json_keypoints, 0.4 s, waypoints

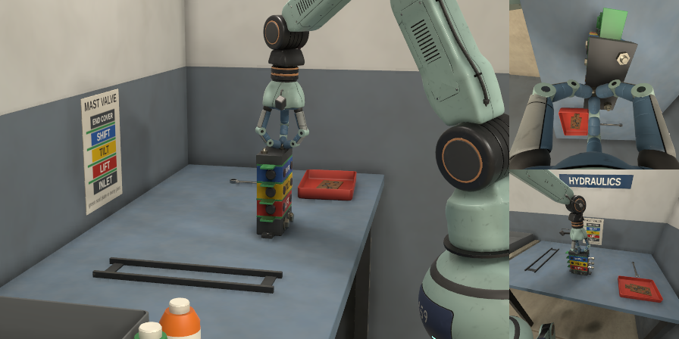R 232 -397 182, 2 -4 -100, 69 -72 4, 7, tips 0 -12 132, 10 6 132, -10 6 132. Base. Camera 583 1232 505, -17 -96 -22, -98 17 0
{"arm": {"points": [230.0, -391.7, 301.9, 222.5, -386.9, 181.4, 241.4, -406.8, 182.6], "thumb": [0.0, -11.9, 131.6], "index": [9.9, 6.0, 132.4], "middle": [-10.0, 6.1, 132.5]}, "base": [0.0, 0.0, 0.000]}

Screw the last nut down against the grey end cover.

{"arm": {"points": [230.5, -392.3, 299.8, 233.7, -387.0, 179.5, 230.1, -406.6, 180.2], "thumb": [0.0, -4.9, 127.6], "index": [-1.1, 0.0, 123.4], "middle": [-0.5, -1.4, 124.9]}, "base": [-0.1, 0.1, 0.000]}
